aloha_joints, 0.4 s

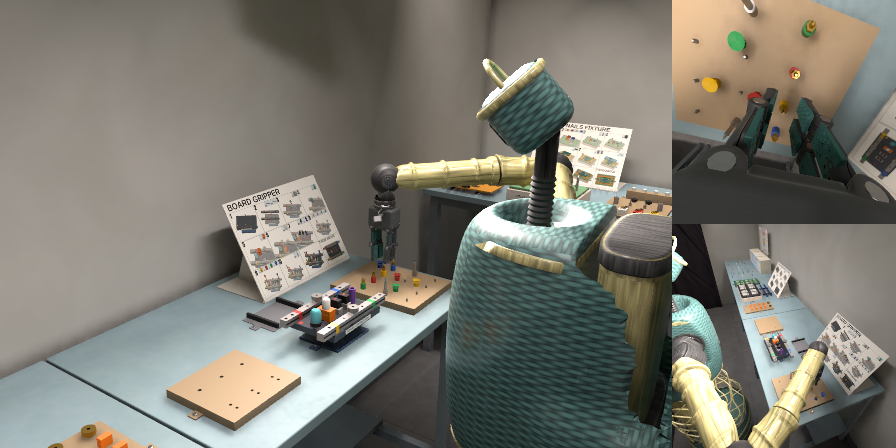R joints 121 75 61 117 -82 -87 -48, 614 -431 76, 0 1 -100, 100 -4 0, 28. Torso joints 575. Base. Camera -265 1153 783, 52 -79 -32, -83 -55 0
[2.116, 1.300, 1.059, 2.042, -1.430, -1.518, -0.831, 0.25, 0.575, 0.000, 0.000, 0.000]

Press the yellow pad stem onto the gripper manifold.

[2.108, 1.310, 1.045, 2.032, -1.452, -1.506, -0.850, 0.25, 0.575, 0.000, 0.000, 0.000]
